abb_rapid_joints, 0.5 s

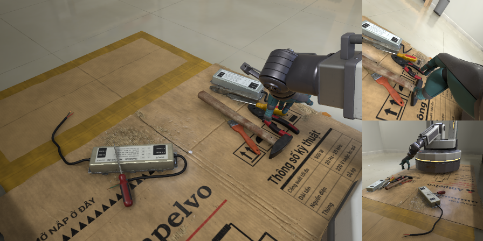R joints 7 69 28 -40 -68 104, 548 -172 133, 10 0 -99, -8 -100 -1, 47, tips 15 19 122, 21 83 123, 4 78 123, -16 146 87, -37 119 84. Torso joints 10. Camera 325 434 655, 51 -53 -68, -72 -69 0
MoveAbsJ [7.3,69.4,28.3,-39.6,-67.6,104.4], vmax, fine, tool0;
g_MoveTo 47.1;
Set_thumb [15.0,18.5,121.8];
Set_index [20.8,83.5,123.5];
Set_middle [4.2,77.8,122.9];
Set_ring [-15.9,145.8,86.9];
Set_little [-37.4,118.8,83.6];
Set_torso [10.2];

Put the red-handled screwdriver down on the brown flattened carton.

MoveAbsJ [8.1,67.9,31.8,-40.3,-66.2,104.8], vmax, fine, tool0;
g_MoveTo 47.3;
Set_thumb [15.0,17.6,121.8];
Set_index [20.8,83.6,123.6];
Set_middle [4.1,77.2,122.9];
Set_ring [-15.8,145.5,86.5];
Set_little [-37.3,118.6,83.3];
